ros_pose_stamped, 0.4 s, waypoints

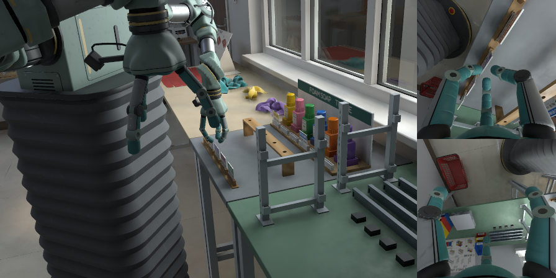R 436 -284 400, 0 0 -100, 0 100 0, 142, tips 0 -82 147, 71 41 147, -71 41 147. L 188 397 83, -1 0 -100, -17 99 0, 20, tips 0 18 146, 16 -9 147, -16 -9 147. Base. Camera 792 -807 620, -43 82 -37, 90 43 -9
right_pose: {position: {x: 0.4363, y: -0.2844, z: 0.4001}, orientation: {x: 0.000, y: -1.000, z: 0.000, w: 0.001}}
right_gripper: {position: 0.1421}
right_thumb: {thumb_x: 0.0000, thumb_y: -0.0818, thumb_z: 0.1467}
right_index: {index_x: 0.0707, index_y: 0.0408, index_z: 0.1467}
right_middle: {middle_x: -0.0707, middle_y: 0.0408, middle_z: 0.1467}
left_pose: {position: {x: 0.1885, y: 0.3968, z: 0.0828}, orientation: {x: 0.086, y: -0.996, z: -0.002, w: 0.002}}
left_gripper: {position: 0.0198}
left_thumb: {thumb_x: 0.0000, thumb_y: 0.0175, thumb_z: 0.1464}
left_index: {index_x: 0.0157, index_y: -0.0087, index_z: 0.1469}
left_middle: {middle_x: -0.0158, middle_y: -0.0089, middle_z: 0.1470}
base: {forward: 0.0000, left: 0.0000, turn_left: 0.000}

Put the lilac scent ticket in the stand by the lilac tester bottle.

left_pose: {position: {x: 0.1895, y: 0.3977, z: 0.0475}, orientation: {x: 0.086, y: -0.996, z: 0.001, w: -0.002}}
left_gripper: {position: 0.0192}
left_thumb: {thumb_x: 0.0000, thumb_y: 0.0180, thumb_z: 0.1464}
left_index: {index_x: 0.0159, index_y: -0.0091, index_z: 0.1465}
left_middle: {middle_x: -0.0157, middle_y: -0.0090, middle_z: 0.1470}
base: {forward: 0.0000, left: -0.0001, turn_left: 0.000}
